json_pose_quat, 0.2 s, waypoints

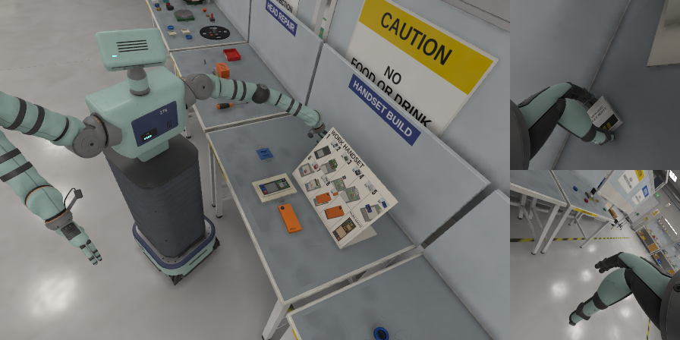R 308 -411 209, 0 0 -100, 100 0 0, 81, tips 13 -10 103, 18 89 104, 3 90 105. L 485 702 13, 0 0 -100, -83 -56 0, 53, tips 13 -5 105, 18 -71 106, 4 -71 106. Base. Camera 885 -397 1041, -40 52 -75, 73 67 8
{"right": {"position": [0.308, -0.411, 0.209], "rotation": [0.001, -0.707, -0.707, 0.000], "gripper": 0.081, "thumb": [0.013, -0.010, 0.103], "index": [0.018, 0.089, 0.104], "middle": [0.003, 0.090, 0.105]}, "left": {"position": [0.485, 0.702, 0.013], "rotation": [0.001, -0.883, 0.470, -0.001], "gripper": 0.053, "thumb": [0.013, -0.005, 0.105], "index": [0.018, -0.071, 0.106], "middle": [0.004, -0.071, 0.106]}, "base": [0.000, 0.000, 0.000]}

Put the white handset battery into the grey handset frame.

{"right": {"rotation": [0.002, -0.707, -0.707, 0.000]}, "left": {"position": [0.481, 0.693, 0.024], "rotation": [0.001, -0.868, 0.496, -0.001], "gripper": 0.038, "thumb": [0.013, -0.013, 0.105], "index": [0.018, -0.065, 0.105], "middle": [0.004, -0.067, 0.105]}}
